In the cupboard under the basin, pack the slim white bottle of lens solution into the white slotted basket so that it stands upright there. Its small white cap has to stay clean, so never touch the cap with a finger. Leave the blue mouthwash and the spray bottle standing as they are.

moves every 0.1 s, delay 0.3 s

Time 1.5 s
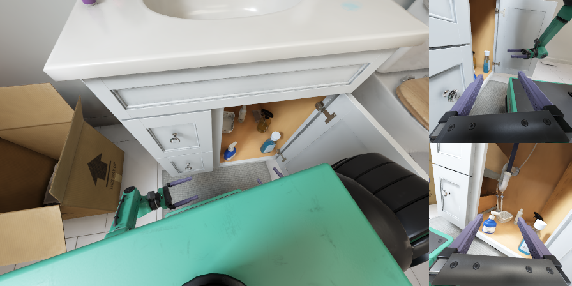C564 R559680300447507584582482554080e569606240 L479678283593507536537481409080e442610227

hold
L497498501
L492494504
R500499500 L484489508
L475483513
L469479515
L468479516
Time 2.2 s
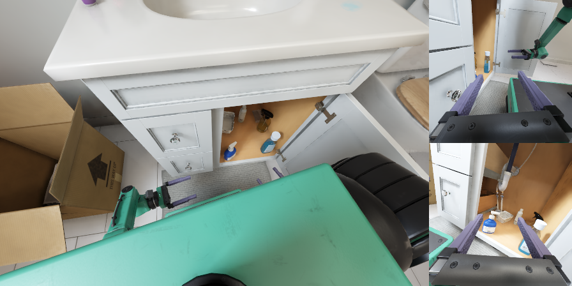C564 R559680300447507584582482554080e569606240 L477676285593507536537481409080e442610226

L474482513
L482487509
L490493505
hold
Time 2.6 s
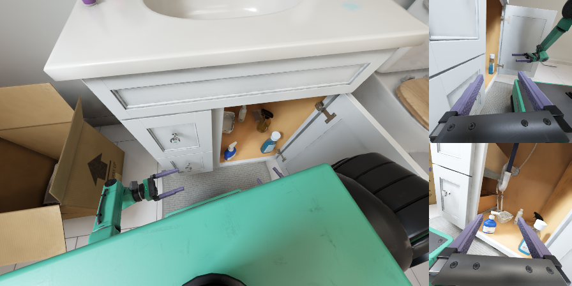C564 R559680300447507584582482554080e569606240 L464668291593508536537481409080e436609226

L500499500
hold
hold
R500500501
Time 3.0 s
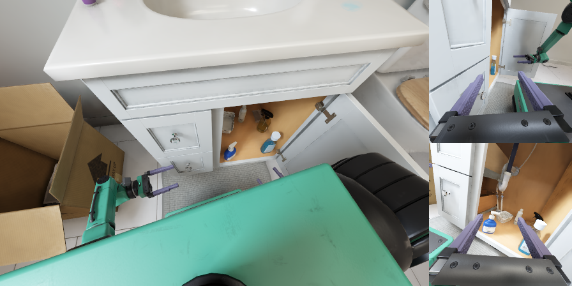C564 R559680300447507584582482554080e569606240 L460666293593507536537481409080e434608228

R500502507500502499500
R500506519499504498500
R499509531498507498500
R499512543497510497500
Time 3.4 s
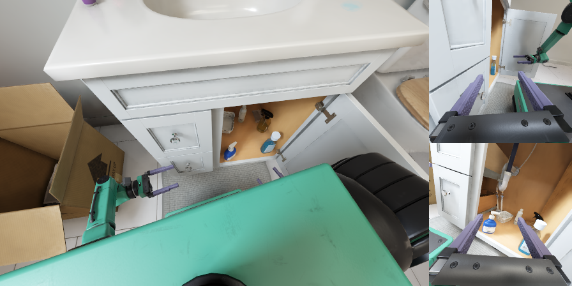C564 R559680300447507584582481553080e569606240 L460665293593507536537481409080e434608228

R499514553496512497500
R499514560495515497500e488506519
R500512566493517497500e487505520
R499509570492518498500e484505522
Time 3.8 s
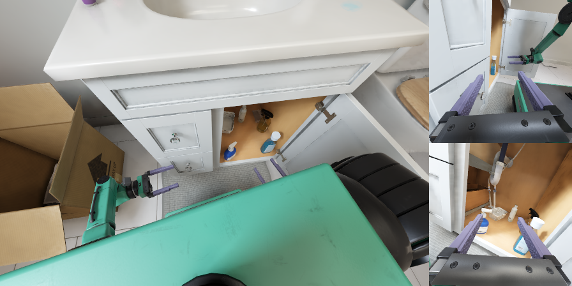C564 R559684313456511589587480546080e566608244 L460665293593507536537481409080e434609228

R498505572491519499500e481504525
R496501570489519500500e480502526
R493496566488519502500
R490492561487518504500
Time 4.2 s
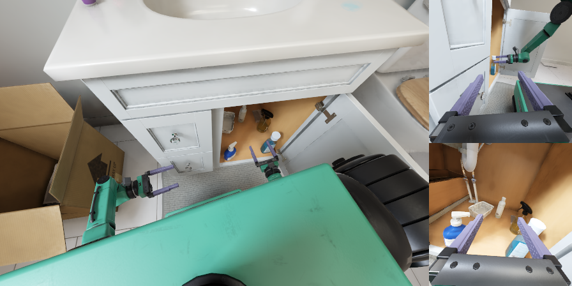C564 R558689345482522596595480523080e560610254 L460665293593507536537481409080e434608227

R487487554487517505500
R483482547487515506500
R480480539486513507500
R479479531487511507500
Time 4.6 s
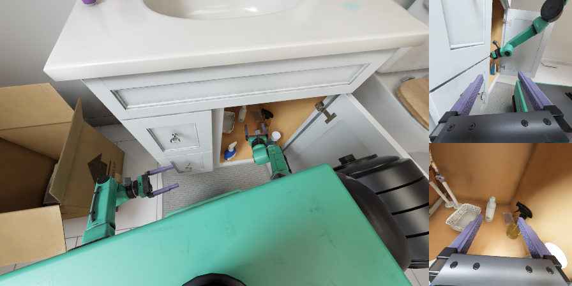C564 R554687374507538592599486499080e551610266 L460666293593507536537481409080e434608227

R479478524488508506500
R480478518489506506500
R482481512491505506500
R485484508493504504500
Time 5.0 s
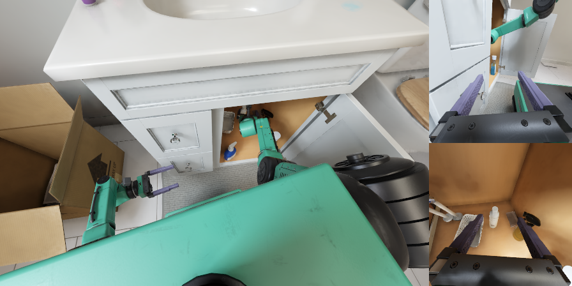C564 R545679390518556581598494482080e543607277 L460666292593507536537481409080e434608227

R490488505495502503500
R495493503
hold
hold
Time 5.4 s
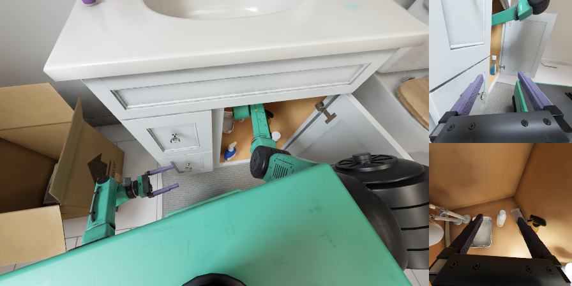C564 R538671395519567572597498476080e539603284 L460666292593507536537481409080e434608227

R500499499
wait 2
L500500499
L500502499e499502500
L500503500e500504500
L500504500e500506500
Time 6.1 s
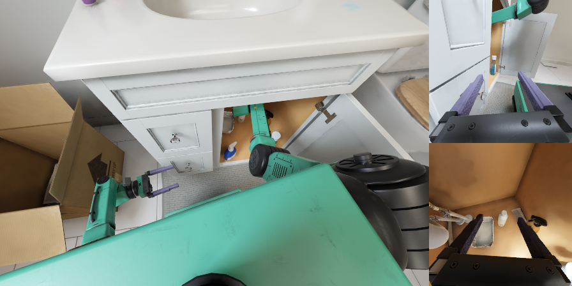C564 R537670395518568571597499476080e538602285 L460666292593507536537481409080e434608227

R500498499 L501505500e500506500
Re499509498 L500507499e500508500
Re499510498 L500509499e500509501
Re499512498 L501510500e500511501
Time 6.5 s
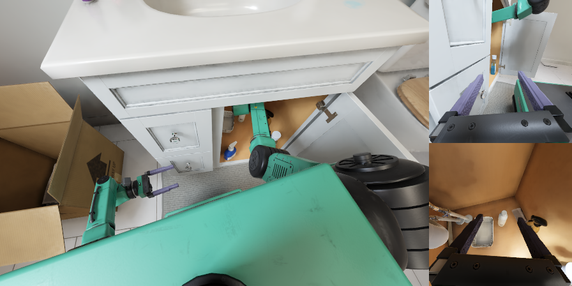C564 R537668395518568571597499476080e538603284 L460666292593507536537481409080e434608227

Re498513498 L501511500e500512500
Re498514498 L500512500e500513500
Re498516498 L500513500e500515500
Re498517498 L500514500e500516500
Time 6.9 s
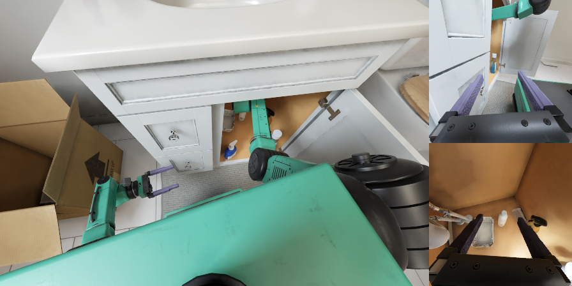C564 R537664395518568571597499476080e537604282 L460666292593507536537481409080e434608227

Re498517499 L500516499e500517500
Re498518499 L500517499e500518500
Re498519499 L500517500e500519500
Re498519500 L500518500e500519500
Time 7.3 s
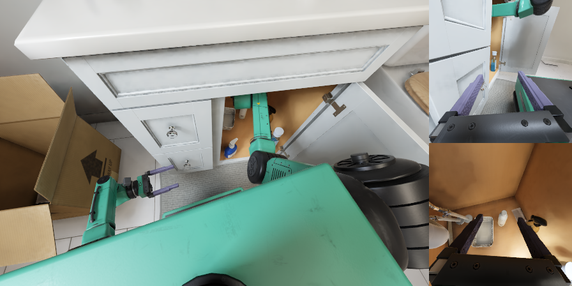C564 R537658395518568571597499476080e536604281 L460666292593507536537481409080e434608227

R501498500500501500500e498519501 L500519500e500519501
Re498519501 L500520500e499520502
Re498519501 L500521500e499520502
R500499500e498519502 L500521500e500520502
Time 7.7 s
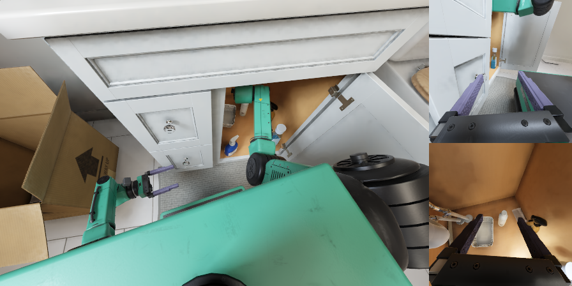C564 R537651395518568571597499476080e536606280 L460666292593507536537481409080e434610227

Re498519502 L500521499e500520503
Re498519502 L500522499e499519504
Re498518503 L500522500e499519504
Re498518504 L500522500e499520503
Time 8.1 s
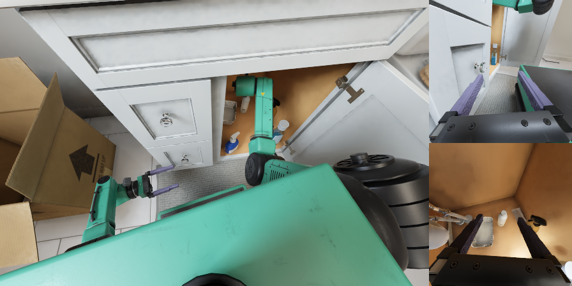C564 R537641395519568571597499476080e535604280 L460666292593507536537481409080e434608228

Re498518504 L501521500e500521501
Re498518505 L500520500e500521500
Re498518505 L500520500e500521500
Re498518505 L500520500e500521500
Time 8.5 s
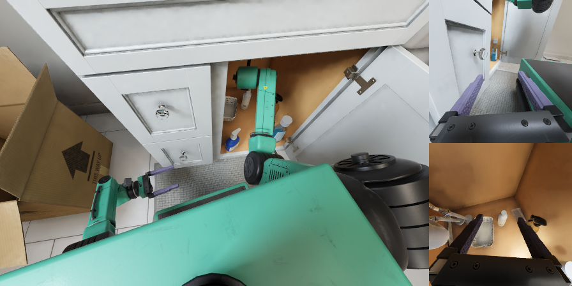C564 R537632395519568571597499476080e534604281 L460667292593507536537481409080e434608230

Re498517506 L500520499e500521499
Re498517506 L500520499e500520500
Re499516506 L500520500e500520501
Re499516507 L500519500e500520500
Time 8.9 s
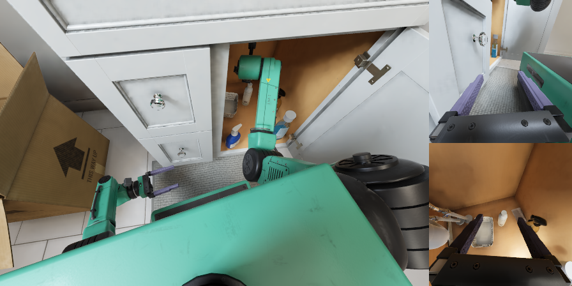C564 R537622395519568571597499476080e533603283 L460667293593507536537481409080e434608230

Re498515507 L500519500e500520500
Re498515507 L500519500e500520500
Re498515508 L501519500e500520500
Re499514508 L501518500e501521498
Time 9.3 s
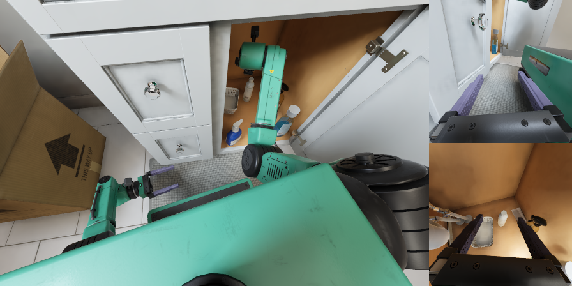C564 R537614395519568571597499476080e532602285 L460667292593507536537481409080e434609230

R500500500e499514508 L500517500e501521497
Re499514508 L500517499e501521496
Re498513508 L500516499e501521494
Re499511508 L500514500e500519496
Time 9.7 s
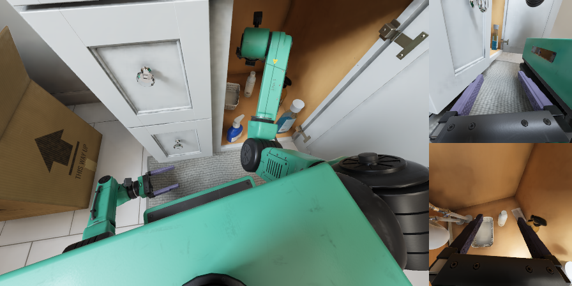C564 R537605395519568571597499476080e532599288 L460667293593507536537481409080e434608229

Re499509506 L500513500e500515499
Re499508505 L500512500e500512501
Re499507504 L500511500e500511501
Re500506504 L500509500e500510501
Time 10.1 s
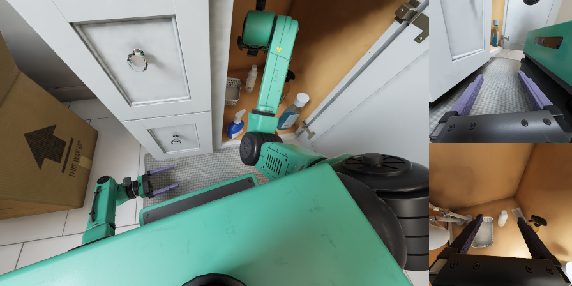C564 R537597396519568571597499476080e531597292 L460666292593507536537481409080e434609227

Re500505503 L500508500e500508500
L500507500e500507501
L500505500e500505501
R500500499 L500503500e500504500
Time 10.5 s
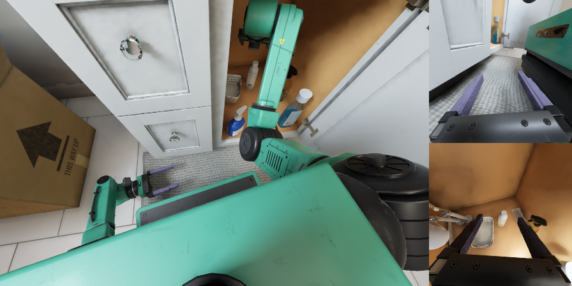C564 R537591396519568571597499475080e531594294 L460665292593507536537481409080e434608227

L500503499e500503500
hold
hold
R503507501499499501500e495500498
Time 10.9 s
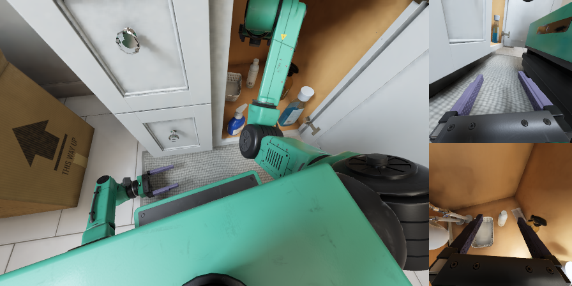C564 R537588395519568571597499475080e531593295 L460665293593507536537481409080e434608227

R505517503498499501500e492501496
R508531505495500502500
R511543507492500503500e499499500
R511548511491500503500e498496503
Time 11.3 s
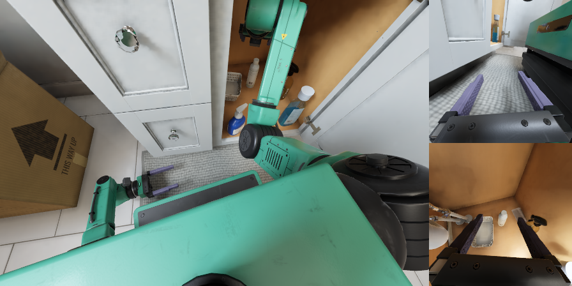C564 R538589396518569570597499476080e530593295 L460665292593507536537481409080e434608227

R509545512492500502500e502494507
R507533511495500502500e502493508
R505520509497500501500e498492506
R501508505
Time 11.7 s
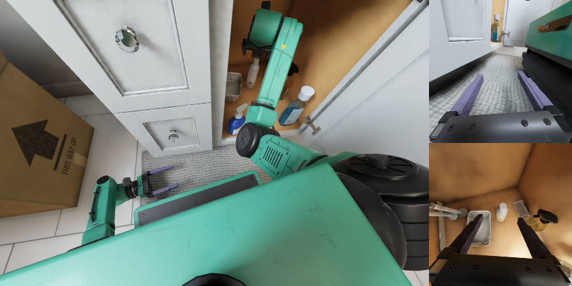C564 R541606399515576563597500476080e528592295 L460665292593507536537481409080e434608227

R500502501
hold
hold
hold
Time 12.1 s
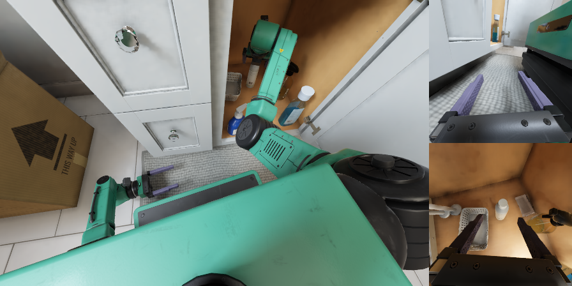C564 R543617403514580558597500476080e528589298 L460666292593507536537481409080e434608227

hold
R500498500
hold
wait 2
R502503502
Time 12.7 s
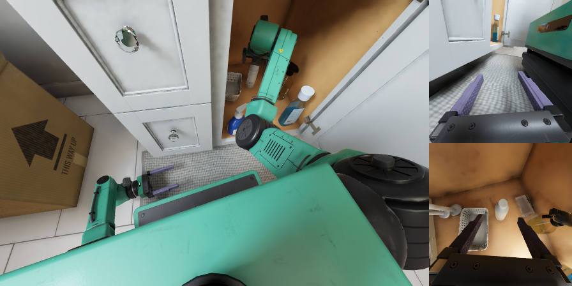C564 R543617403514580558597500476080e528589298 L460666292593507536537481409080e434608227

R503509506
R505518512
R507525517e506491509
R507529520501499500500e509487513
R506529521
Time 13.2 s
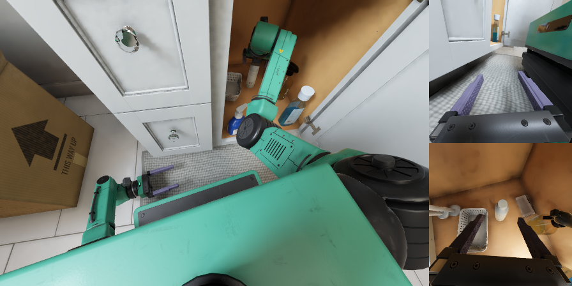C564 R544619405514580558597500476080e529589298 L460666292593507536537481409080e434608227

R505525519501500500500
R504519515
R502512510
R501506505501500500460
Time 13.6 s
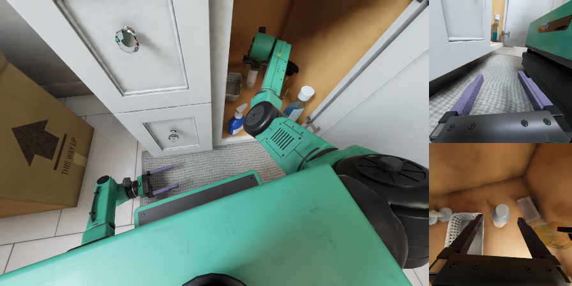C564 R547631413514580558597500477080e534583304 L460666292593507536537481409080e434608227

R500502502500500500460
R500501501500500500467
R500499500
hold
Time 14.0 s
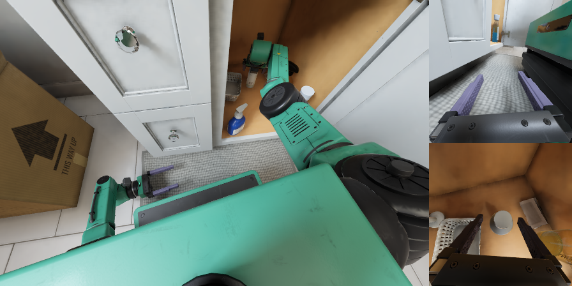C564 R548638418514580559597500477072e542576310 L460666292593507536537481409080e434608227

hold
hold
hold
R500492498500499500500
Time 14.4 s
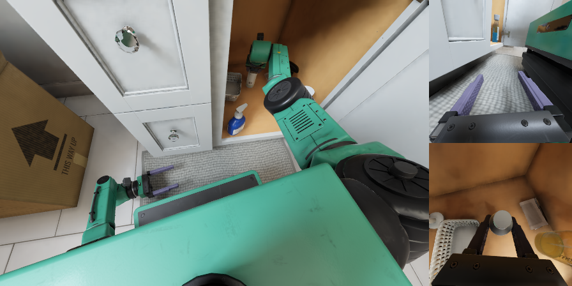C564 R548638418514580559597500477042e544574311 L460666292593507536537481409080e434608227

R499483496500496500500
R497473495500491500500
R495469493500486500500e480511491
R493470492501483500500e478505494
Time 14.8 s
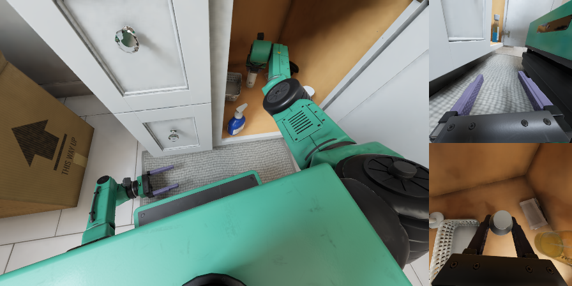C564 R548637418514580558597500477042e543575310 L460666292593507536537481409080e434608227

R490475491501482500500e481500496
R484482491500481500500e484495498
R478488491500481500500e484493499
R476494491500482500500e485493500
